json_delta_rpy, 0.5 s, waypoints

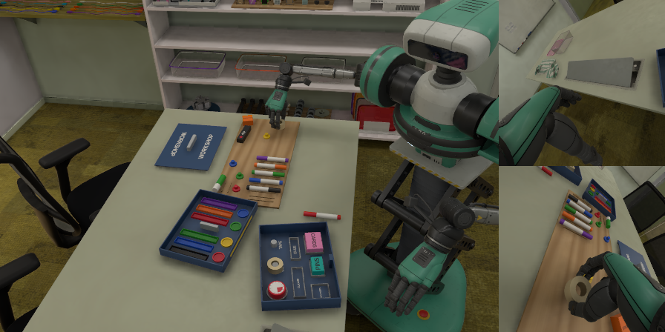R 131 -645 58, 0 0 -100, 92 39 0, 41, tips 15 17 125, 23 73 126, 6 74 125, -10 40 60, -21 39 54. L 552 294 247, 1 0 -100, -100 0 -1, 96, tips 15 12 123, 21 -106 124, 4 -106 125, -13 -107 122, -28 -104 102. Base. Camera 1216 642 1196, -45 -63 -63, -78 62 -6

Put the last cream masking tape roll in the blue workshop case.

{"right": {"position": {"x": 68.3, "y": 73.8, "z": 40.2}, "rotation": {"roll": 0.0, "pitch": -0.2, "yaw": 2.8}, "grip": 0.28, "thumb": {"thumb_x": 0.7, "thumb_y": 14.7, "thumb_z": -2.0}, "index": {"index_x": -0.8, "index_y": -7.3, "index_z": -1.2}, "middle": {"middle_x": -0.2, "middle_y": -8.3, "middle_z": -2.1}, "ring": {"ring_x": 0.1, "ring_y": 1.7, "ring_z": -3.7}, "little": {"little_x": 0.0, "little_y": 1.0, "little_z": -2.0}}, "left": {"position": {"x": 0.0, "y": 0.3, "z": -0.5}}, "base": {"forward": 0.1, "left": 0.0, "turn_left": 0.0}}
